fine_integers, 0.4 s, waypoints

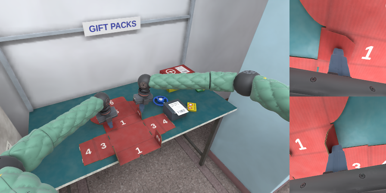R 893 69 61, -3 13 -99, 15 -98 -13, 0. L 863 272 20, 2 -13 -99, 15 -98 13, 0. Base. Camera 148 303 773, 75 -26 -61, -32 -95 1
89304,6944,6060,-30009,-2281,245,0,86276,27183,2043,30003,2352,213,0,0,0,0

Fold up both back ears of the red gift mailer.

88731,11009,3077,-29934,-2291,177,149,86211,27195,1556,29994,2351,211,0,-1,-3,-6
